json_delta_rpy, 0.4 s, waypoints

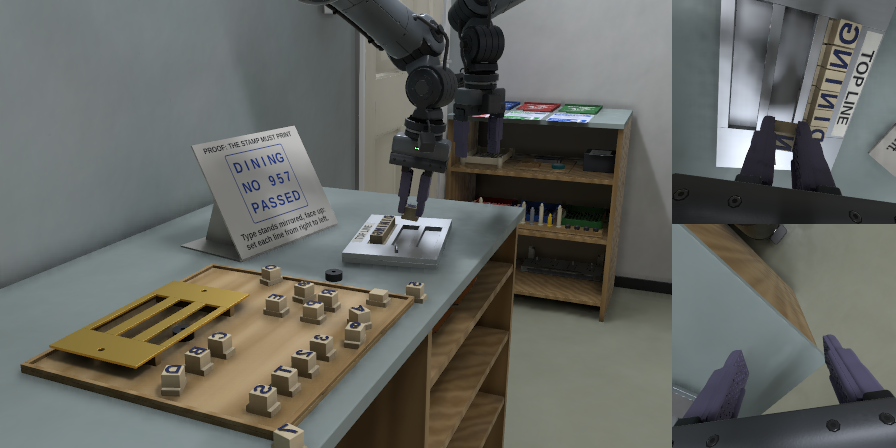R 249 -310 113, 0 0 -100, -59 -81 0, 74. L 287 -20 57, 13 3 -99, 97 19 14, 20. Base. Camera -116 1145 382, 41 -87 -28, -91 -42 -1

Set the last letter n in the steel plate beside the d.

{"right": {"position": {"x": 0.5, "y": 0.3, "z": 0.0}}, "left": {"position": {"x": -0.2, "y": 0.4, "z": -10.1}, "rotation": {"roll": -0.2, "pitch": -0.1, "yaw": -0.1}, "grip": 0.11}, "base": {"forward": 0.0, "left": 0.1, "turn_left": 0.0}}
